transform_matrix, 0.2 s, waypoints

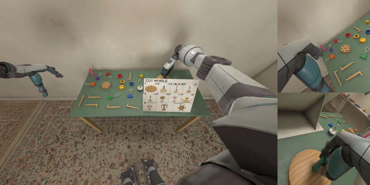R 729 -540 97, 0 1 -100, -17 99 1, 19, tips 22 40 152, 34 81 154, 9 77 154. L 660 332 362, 1 0 -100, -92 39 0, 119, tips 22 14 152, 30 -130 154, 6 -130 154. Base. Head -20 54. Camera 145 -25 775, 55 -20 -81, -34 -94 0
right matrix: -0.985 -0.170 0.003 0.729 -0.170 0.985 0.012 -0.540 -0.005 0.011 -1.000 0.097; gripper: 0.019; thumb: 0.022 0.040 0.152; index: 0.034 0.081 0.154; middle: 0.009 0.077 0.154
left matrix: -0.388 -0.922 0.006 0.660 -0.922 0.388 0.003 0.332 -0.005 -0.004 -1.000 0.362; gripper: 0.119; thumb: 0.022 0.014 0.152; index: 0.030 -0.130 0.154; middle: 0.006 -0.130 0.154
base: 0.000 0.000 0.000
head: -0.347 0.944

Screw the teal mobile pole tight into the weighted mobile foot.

right matrix: -0.996 0.091 0.002 0.728 0.091 0.996 0.003 -0.542 -0.001 0.003 -1.000 0.097; gripper: 0.004; thumb: 0.022 0.047 0.150; index: 0.033 0.075 0.153; middle: 0.009 0.073 0.152
left matrix: -0.388 -0.922 0.006 0.660 -0.922 0.388 0.003 0.333 -0.005 -0.004 -1.000 0.362
